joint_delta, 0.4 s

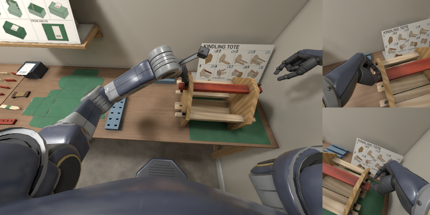R joints 74 67 -39 83 77 -97 1, 468 -442 1198, 0 34 -94, 100 -1 0, 7, tips 15 31 125, 15 62 125, 6 44 74, -10 40 66, -21 39 59. L joints 7 60 -60 104 30 -93 84, 473 -87 1143, 2 -45 -89, -100 -8 2, 0, tips 15 -37 124, 16 -55 126, 6 -45 63, -10 -43 56, -22 -42 51. Torso joints 690. Base. Head 4 60. Camera 100 2 1534, 50 3 -87, 6 -100 0

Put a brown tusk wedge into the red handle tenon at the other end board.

R500500500500500500500499t500500500i500501500m500500500r500500500l501500499 L504491497501495508500500t502488496i502512496m500500500r500501500l501501501 B500500500 E499500
